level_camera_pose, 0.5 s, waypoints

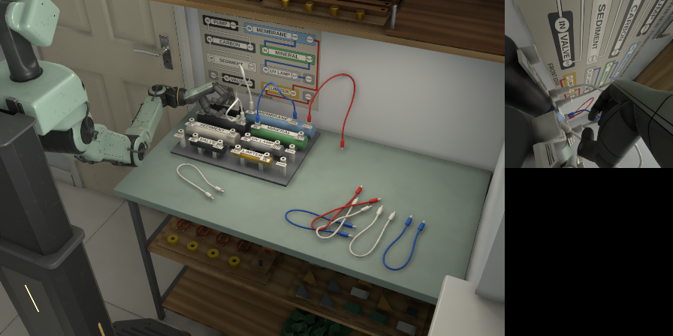R -131 1133 1667, 76 51 -39, 64 -65 40, 6, tips 22 39 129, 24 75 130, 8 52 89, -13 48 79. Base. Camera 1249, -3 65 76, 100 4 0
R467783667576551461564435540006t500500500i500500500m500500500r500500500 B500500500

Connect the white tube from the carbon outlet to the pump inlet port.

R473788665571561466570441540002t500503499i500496498r500501500
